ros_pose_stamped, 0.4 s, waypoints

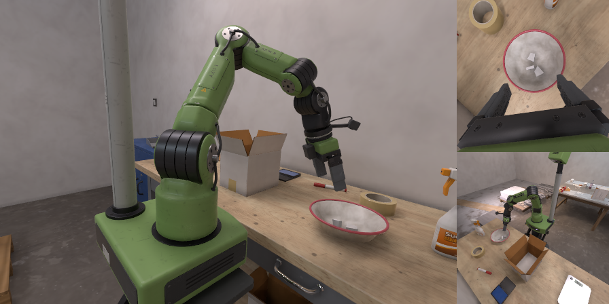R 395 -141 166, 31 -20 -93, -63 -77 -4, 94. Camera -222 -387 361, 66 72 -21, 74 -67 4
pose: {position: {x: 0.3953, y: -0.1412, z: 0.1661}, orientation: {x: 0.924, y: -0.333, z: 0.183, w: 0.044}}
gripper: {position: 0.0940}

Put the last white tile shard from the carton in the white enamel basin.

pose: {position: {x: 0.3929, y: -0.1361, z: 0.1651}, orientation: {x: 0.917, y: -0.349, z: 0.186, w: 0.045}}
